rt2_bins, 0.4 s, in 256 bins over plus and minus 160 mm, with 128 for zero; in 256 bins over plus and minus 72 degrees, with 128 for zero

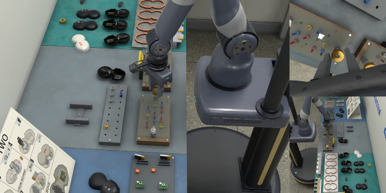R 316 54 874, 1 0 -100, 65 -76 1, 34. Base. Camera 313 1020 1902, 3 -67 -74, -100 -5 0

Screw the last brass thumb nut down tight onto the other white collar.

0 129 127 152 128 128 135 177 128 128 128
